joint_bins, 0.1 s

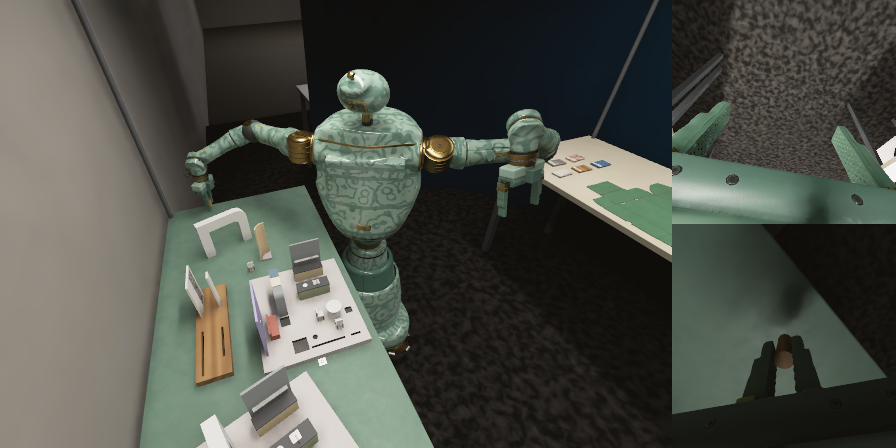R joints 98 126 -116 67 -103 79 6, 4 -758 56, 0 -1 -100, -100 0 0, 17. L joints 67 96 -22 126 162 -149 129, 313 452 367, 20 16 -97, -60 80 1, 110. Torso joints 329. Base. Camera 1137 137 908, -76 -19 -62, -21 98 -5

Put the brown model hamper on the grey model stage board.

119 133 140 151 122 132 146 3 130 128 125 128 126 130 126 255 129 128 128 128
